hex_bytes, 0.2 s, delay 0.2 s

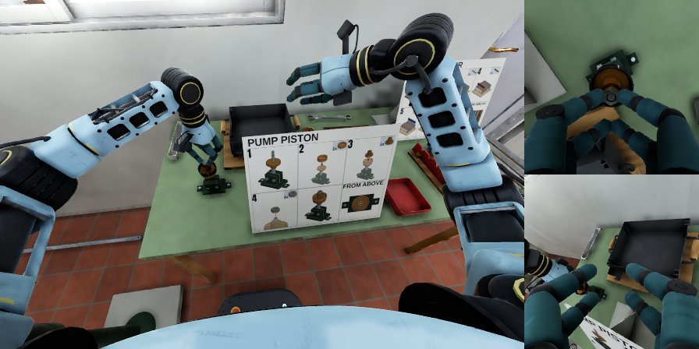R 87 231 420, -63 58 52, 77 44 46, 30, tips 19 -23 131, 19 23 131, -19 23 131, -19 -23 131. L -171 425 388, 0 100 0, -94 0 34, 12, tips 19 14 130, 19 -15 131, -19 -7 128, -19 6 128. Base. Camera 1372, 0 80 60, 100 0 0

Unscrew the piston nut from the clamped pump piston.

800800800800800800B9980080080080080080080080080080080080081685F7FD8028022A7FFF800800800800800800800800800800800800800800800
